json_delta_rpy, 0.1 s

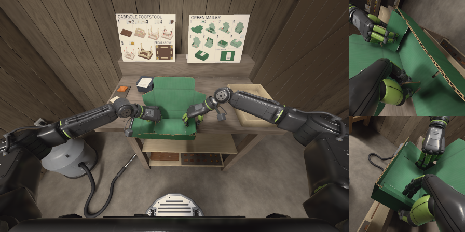R 480 -98 908, 1 1 -100, 8 100 1, 31, tips 15 28 124, 24 73 125, 7 75 124, -10 40 63, -21 39 57. L 516 106 896, 47 2 -88, -3 100 1, 0, tips 14 -39 123, 23 -51 125, 5 -50 125, -10 -43 56, -22 -42 51. Base. Head 0 49. Camera 99 1 1410, 66 0 -75, 0 -100 0

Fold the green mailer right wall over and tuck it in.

{"right": {"position": {"x": -1.0, "y": 0.9, "z": 1.6}, "rotation": {"roll": -0.1, "pitch": 0.0, "yaw": -0.5}, "grip": 0.35, "thumb": {"thumb_x": 0.0, "thumb_y": -1.1, "thumb_z": 0.1}, "index": {"index_x": 0.0, "index_y": 1.2, "index_z": 0.0}, "middle": {"middle_x": 0.0, "middle_y": 1.1, "middle_z": 0.0}}}
